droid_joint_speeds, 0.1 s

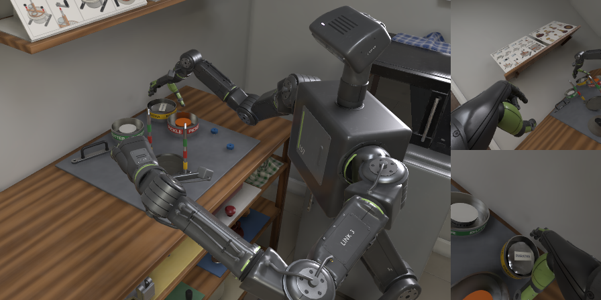R joints 13 49 42 74 27 -80 -1, 368 -730 92, 0 0 -100, 72 -70 1, 96, tips 15 -30 112, 21 123 113, 4 124 114, -13 124 110, -28 116 93. L joints 78 39 -62 90 128 -39 -46, 541 11 343, 18 -68 -71, -19 68 -71, 23, tips 15 -20 125, 15 -74 125, 6 -43 74, -9 -40 66, -21 -39 60. Torso joints 442. Base. Camera 571 843 933, -23 -80 -56, -97 25 5

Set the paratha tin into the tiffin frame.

[0.30, 0.29, -0.19, -0.63, 0.55, 0.17, -0.87, 0.00, 0.000, 0.000, 0.000, 0.000, 0.000, 0.000, 0.000, 0.000, 0.000, 0.000, 0.000, 0.000, -0.001, 0.012, -0.011, 0.00, 0.01, 0.00, 0.01, 0.00, 0.00, 0.00, 0.76, 0.000, 0.000, 0.000, 0.000, 0.000, 0.000, 0.000, 0.000, 0.000, 0.000, 0.000, 0.000, 0.000, 0.000, 0.000, 0.000, 0.000, 0.000, 0.00]
